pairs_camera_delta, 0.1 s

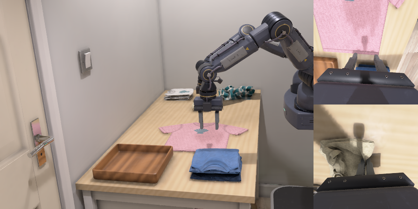R 269 10 2044, 7 96 28, -14 29 -95, 5. L 215 88 1506, 8 95 29, 96 1 -28, 51. Base. Camera 634, -8 -96 -28

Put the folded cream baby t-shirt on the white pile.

R: position x=+1 y=-1 z=+2 rotation rx=+0.2 ry=+0.0 rz=-0.3 grip=-5 | L: position x=+0 y=+0 z=+0 | base forward=+0 left=+0 turn_left=+0.0
